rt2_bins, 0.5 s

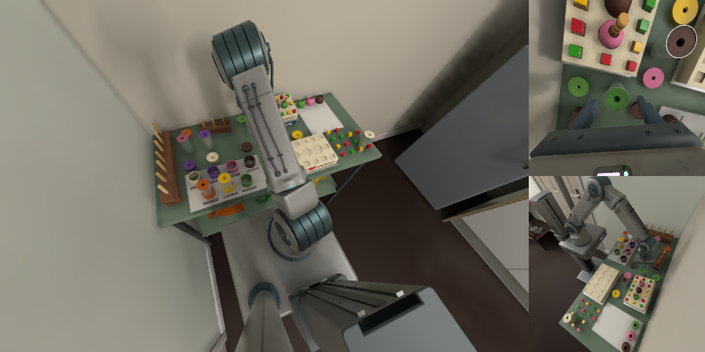R 635 -40 120, 2 -7 -100, -95 -32 1, 72. Base. Camera -16 127 733, 45 -17 -88, -35 -94 0

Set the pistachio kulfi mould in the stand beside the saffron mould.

0 128 127 101 128 128 128 88 128 128 128
